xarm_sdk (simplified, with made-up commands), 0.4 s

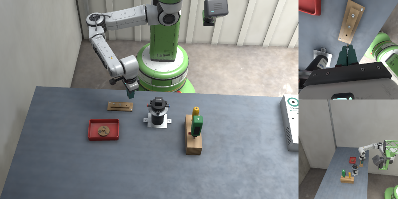R 674 -175 946, 0 0 -100, -87 -50 0, 8. Base. Camera 1807 -57 2344, -62 -1 -78, -4 100 2
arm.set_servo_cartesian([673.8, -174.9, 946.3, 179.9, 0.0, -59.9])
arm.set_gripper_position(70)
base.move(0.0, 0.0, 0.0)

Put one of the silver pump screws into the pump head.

arm.set_servo_cartesian([654.6, -106.5, 1007.7, 179.8, 0.1, -59.8])
arm.set_gripper_position(4)
base.move(0.1, 0.2, 0.0)
